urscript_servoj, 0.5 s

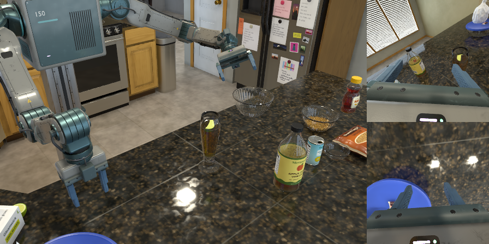R joints 49 0 69 3 -116 3, 730 -228 185, 3 4 -100, 2 100 5, 70. L joints 2 65 105 -76 30 -61, 620 437 316, 81 -52 -27, -59 -73 -36, 110. Torso joints 915. Camera 1373 -428 771, -67 54 -51, 63 78 -1
servoj([0.8518, -0.0029, 1.1987, 0.0483, -2.0165, 0.0446]) # right
rq_move(93) # right
servoj([0.0400, 1.1326, 1.8348, -1.3191, 0.5318, -1.0705]) # left
rq_move(0) # left
set_torso([0.915])

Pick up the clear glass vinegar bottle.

servoj([0.9006, -0.0188, 1.3140, 0.3011, -1.9892, 0.2731]) # right
rq_move(132) # right
servoj([0.3237, 0.6640, 1.6568, -1.9968, 0.7054, -0.5990]) # left
